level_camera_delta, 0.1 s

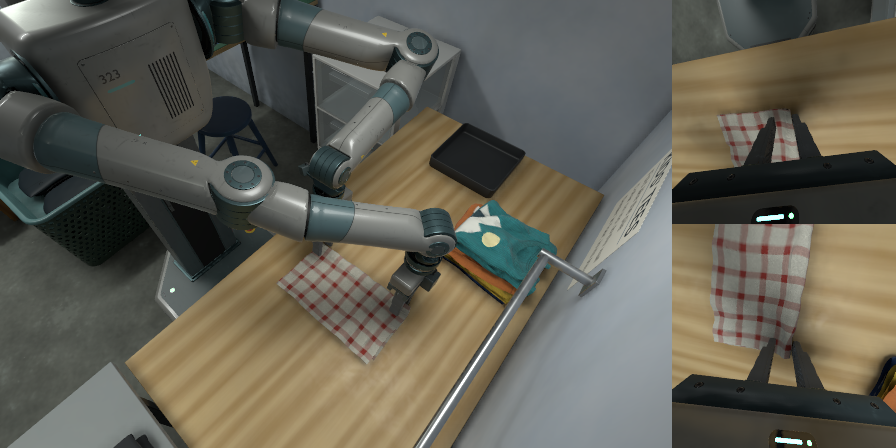R 147 796 333, -10 99 -10, 66 14 74, 32. L -36 794 491, -9 99 -11, 66 14 74, 32. Base. Camera 1608, 0 82 57, 100 0 0

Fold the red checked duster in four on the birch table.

R499490499501502499500 L500491500499501500500 B500500500
